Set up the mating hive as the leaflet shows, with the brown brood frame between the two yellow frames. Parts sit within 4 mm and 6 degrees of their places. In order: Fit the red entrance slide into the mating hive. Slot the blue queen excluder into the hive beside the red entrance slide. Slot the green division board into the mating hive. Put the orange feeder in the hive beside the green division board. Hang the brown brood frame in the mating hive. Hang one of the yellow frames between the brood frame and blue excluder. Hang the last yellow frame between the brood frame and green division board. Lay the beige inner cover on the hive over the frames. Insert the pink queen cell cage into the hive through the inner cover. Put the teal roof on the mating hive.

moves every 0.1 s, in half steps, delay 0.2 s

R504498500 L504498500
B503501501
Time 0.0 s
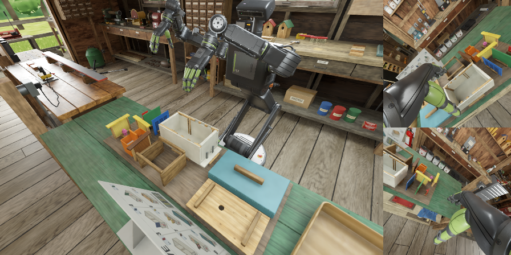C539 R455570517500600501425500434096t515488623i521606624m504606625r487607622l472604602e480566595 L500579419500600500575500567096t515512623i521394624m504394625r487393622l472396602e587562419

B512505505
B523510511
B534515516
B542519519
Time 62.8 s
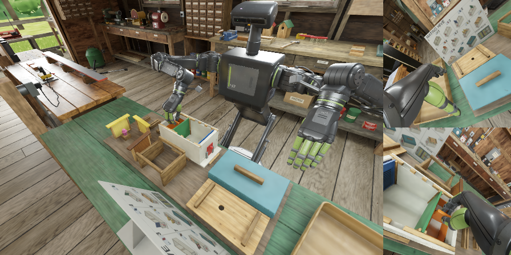C539 R471631421497600497433496426004t514537624i524555625m506556625r490543556l478541551e448585507 L574598338500600500564500577096t515512623i521394624m504394625r487393622l472396602e656584375

Rt500502500i500499500m500499500
Rt500499500i500501500m500501500
Rt500497500i500503500m500503500
Rt500495500i500505500m500505500
Rt500495500i500506500m500506500r500498504l500500503
Rt500497500r500499504l500499503
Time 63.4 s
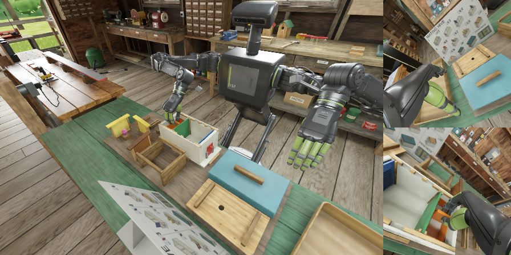C539 R471631421497600498433496426007t514535625i524556625m506557625r490543556l478541551e448585507 L574598338499600500564500577096t515512623i521394624m504394625r487393622l472396602e656584375

Rr500498507l501498506
R500496502r500499505
R500478502t501500500r500500503l500500503
R496458500498504500500t501495500i500506500m500505500r500500502l500500502
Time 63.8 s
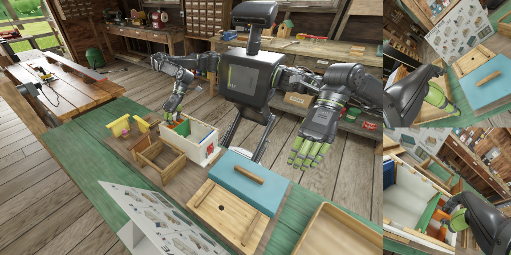C539 R471631421497600498433496426018t514530624i524562625m506563625r490541561l478540555e448585507 L574598338500600500564500577096t515512623i521394624m504394625r487393622l472396602e656584375

R478434487496522500500t500492500i499509500m500508500r500500502
R459426473496540498500t500493500
R443448460494558498500r500500501l500500501
R433482454494570498500i500501500e512482432
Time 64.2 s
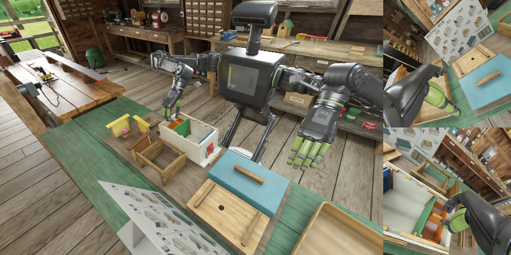C539 R470625421497600497430496428024t515527624i524566625m506566625r490540564l478540558e448582505 L574598338500600500564500577096t515512623i521394624m504394625r487393622l472396602e656584375

R427506450492576498500e516492424
R427516452492576500500
R427524452492574500500
R427524452492574500500
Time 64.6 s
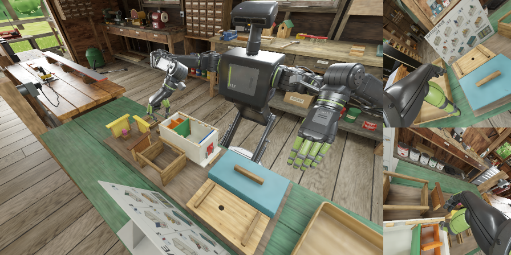C539 R455617410497600493404495474034t515522624i523571625m506571625r490540566l478539560e451578491 L574598338500600500564500577096t515512623i521394624m504394625r487393622l472396602e656584375

R431526454492572498500
R435526456492566498500
R451528466494550500500
R469526481496534502500
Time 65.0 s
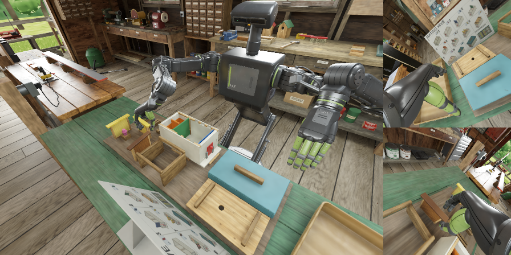C539 R440622399494599490404497529034t515522624i523571625m506571625r490540566l478539560e458581473 L574598338500600500564500577096t515512623i521394624m504394625r487393622l472396602e656584375

R484516494498518502500
R494504500
R498498504498500500500
hold
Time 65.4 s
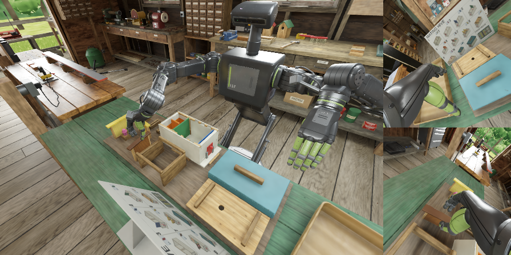C539 R432628394491599489416498554034t515522624i523571625m506571625r490540566l478539560e465585462 L574598337500600500564500577096t515512623i521394624m504394625r487393622l472396602e656584375

R500500502
R500510506500498500500e498496502
R498520512e492506514
R498526512e492516514
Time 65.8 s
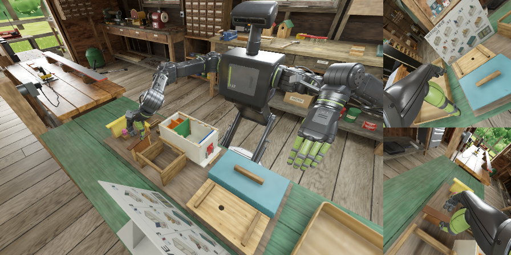C539 R432628394491599489416499554034t515522624i523571625m506571625r490540566l478539560e464585462 L574598338499600500564501577096t515512623i521394624m504394625r487393622l472396602e656584375

R498528508e496516504 Le496504498
R500518504
hold
R502496502
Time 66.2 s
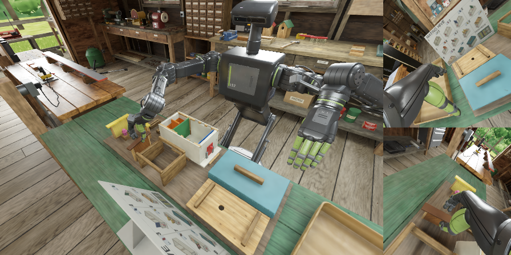C539 R432633395491599489415499553034t515522624i523571625m506571625r490540566l478539560e463587464 L574598338499600500564501577096t515512623i521394624m504394625r487393622l472396602e656584375

Rt500505500i500496500m500495500
Rt500506500i500495500
Ri500495500m500495500
Rt500505500i500495500m500495500
